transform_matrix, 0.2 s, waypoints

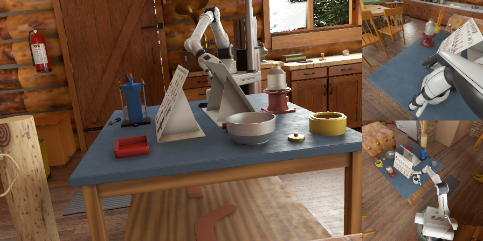R 504 455 860, -45 12 -89, 32 95 -4, 136, tips 21 -14 176, 33 147 178, 9 147 178, -14 57 93, -30 55 85. Base. Camera 1797 1907 1097, -53 -81 -23, -82 57 -11
matrix: -0.834 0.324 -0.446 0.504 0.304 0.945 0.119 0.455 0.460 -0.036 -0.887 0.860; gripper: 0.136; thumb: 0.021 -0.014 0.176; index: 0.033 0.147 0.178; middle: 0.009 0.147 0.178; ring: -0.014 0.057 0.093; little: -0.030 0.055 0.085
base: 0.000 0.000 0.000

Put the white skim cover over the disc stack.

matrix: -0.993 0.019 -0.115 0.551 0.017 1.000 0.017 0.453 0.115 0.014 -0.993 0.848; little: -0.030 0.055 0.086
